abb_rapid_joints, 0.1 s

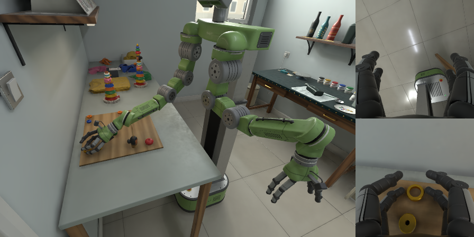R joints -27 17 36 35 -26 -33 137, 755 78 40, 89 16 -42, 18 -98 0, 41, tips 18 -29 146, 18 29 147, -18 28 147, -18 -29 147. L joints 96 -14 88 45 53 -138 115, 29 660 124, -2 19 -98, 93 -36 -9, 126, tips 18 74 147, 18 -74 147, -18 -74 147, -18 74 147. Torso joints 644. Base. Camera 556 833 664, -31 -77 -56, -94 35 4
T_ROB_R: MoveAbsJ [-27.4,16.7,35.7,35.3,-26.5,-32.5,137.3], vmax, fine, tool0;
T_ROB_R: g_MoveTo 41.4;
T_ROB_R: Set_thumb [18.4,-28.9,146.3];
T_ROB_R: Set_index [18.4,28.5,146.6];
T_ROB_R: Set_middle [-18.4,28.2,146.8];
T_ROB_R: Set_ring [-18.4,-28.6,146.7];
T_ROB_L: MoveAbsJ [96.4,-13.6,87.6,45.1,52.8,-138.5,115.1], vmax, fine, tool0;
T_ROB_L: g_MoveTo 126.1;
T_ROB_L: Set_thumb [18.4,74.0,146.6];
T_ROB_L: Set_index [18.4,-74.1,146.5];
T_ROB_L: Set_middle [-18.4,-74.1,146.5];
T_ROB_L: Set_ring [-18.4,74.1,146.5];
Set_torso [644.1];
Set_base [0.0,0.0,0.0];

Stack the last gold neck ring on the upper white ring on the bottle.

T_ROB_R: MoveAbsJ [-27.4,17.3,34.5,35.1,-27.5,-31.7,138.0], vmax, fine, tool0;
T_ROB_R: g_MoveTo 36.0;
T_ROB_R: Set_thumb [18.4,-25.8,146.3];
T_ROB_R: Set_index [18.4,22.5,145.6];
T_ROB_R: Set_middle [-18.4,22.2,145.8];
T_ROB_R: Set_ring [-18.4,-22.6,145.8];
